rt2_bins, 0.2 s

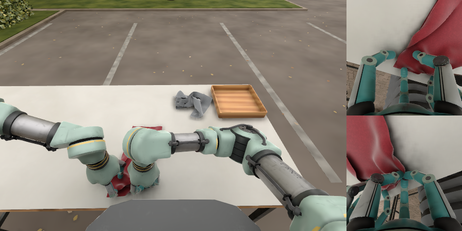R 330 101 840, 0 12 -99, -91 -41 -5, 2, tips 0 -10 144, 6 4 143, -8 5 144. L 336 209 840, 1 0 -100, 82 -57 1, 44, tips 0 30 147, 26 -15 147, -26 -15 147. Base. Head 0 45. Camera 107 2 1398, 71 0 -71, 0 -100 0

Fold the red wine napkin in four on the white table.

0 128 127 129 130 128 128 255 128 128 128 128 128 128 128 128 128 129 130 128 128 128 128 175 128 128 128 128 128 128 128 128 128 128 128 128 128 128
